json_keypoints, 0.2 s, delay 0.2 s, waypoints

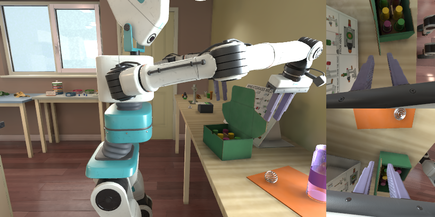R 592 -168 220, -5 37 -93, -99 -13 1, 32. L 540 224 221, 4 -37 -93, -99 -13 1, 32. Base. Camera 135 -845 420, 6 97 -23, 100 -6 0
{"right": {"points": [598.4, -212.9, 331.6, 617.5, -165.1, 220.2, 566.3, -171.8, 220.5]}, "left": {"points": [535.3, 268.2, 331.9, 513.8, 220.3, 220.9, 565.8, 226.9, 220.3]}, "base": [0.0, 0.0, 0.000]}

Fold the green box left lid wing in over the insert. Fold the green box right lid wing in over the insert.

{"right": {"points": [592.4, -197.7, 305.8, 612.2, -150.7, 194.2, 561.0, -156.8, 194.4]}, "left": {"points": [532.8, 260.1, 304.8, 511.9, 211.9, 193.8, 563.8, 218.9, 193.3]}, "base": [-0.2, 0.0, 0.000]}
